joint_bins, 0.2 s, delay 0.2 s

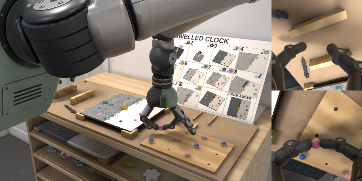R joints 111 37 -125 121 -63 3 -136, 441 -188 38, 0 0 -100, 58 -81 0, 12, tips 0 -17 128, 23 95 135, 0 12 130, -23 95 135. L joints 119 51 -128 111 -70 12 -60, 494 312 92, 0 0 -100, 91 -42 0, 33, tips 0 26 145, 23 -101 131, 0 -25 147, -23 -102 129. Torso joints 706. Base. Camera -210 -577 465, 75 56 -36, 59 -80 -1

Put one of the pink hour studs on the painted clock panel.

126 104 134 119 130 133 145 0 128 128 128 128 129 127 128 128 128 128 129 127 128 128 128 129 128 128 128 67 128 128 128 128 128 128 128 128 128 128 128 128 128 128 128 128
